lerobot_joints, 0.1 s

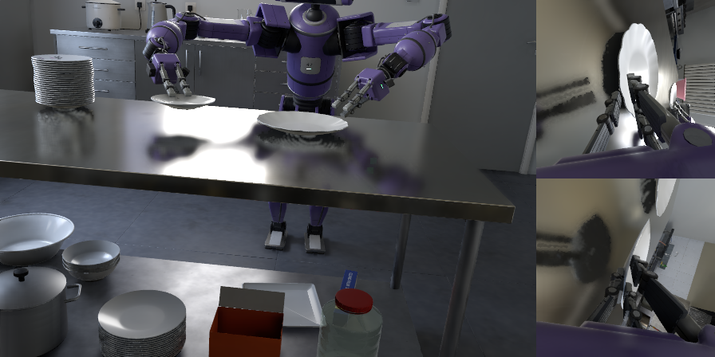R joints 93 90 -69 68 -20 36 -163, 812 -409 701, 71 52 -47, 38 27 88, 6. L joints 125 82 -102 97 -44 15 49, 764 126 688, 54 -64 -55, 35 -42 84, 19. Torso joints 255. Camera 2426 11 989, -95 -7 -32, -9 99 6
{"right_j1.pos": 93.5, "right_j2.pos": 90.4, "right_j3.pos": -68.9, "right_j4.pos": 68.2, "right_j5.pos": -20.3, "right_j6.pos": 36.1, "right_j7.pos": -162.9, "right_grip.pos": 5, "left_j1.pos": 125.1, "left_j2.pos": 82.0, "left_j3.pos": -102.1, "left_j4.pos": 97.2, "left_j5.pos": -44.4, "left_j6.pos": 14.5, "left_j7.pos": 48.7, "left_grip.pos": 15, "t1.pos": 255.3}

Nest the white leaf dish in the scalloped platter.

{"right_j1.pos": 98.6, "right_j2.pos": 92.5, "right_j3.pos": -75.1, "right_j4.pos": 80.0, "right_j5.pos": -23.9, "right_j6.pos": 23.7, "right_j7.pos": -155.0, "right_grip.pos": 0, "left_j1.pos": 125.2, "left_j2.pos": 82.0, "left_j3.pos": -102.2, "left_j4.pos": 97.3, "left_j5.pos": -44.5, "left_j6.pos": 14.4, "left_j7.pos": 48.8, "left_grip.pos": 15, "t1.pos": 255.5}
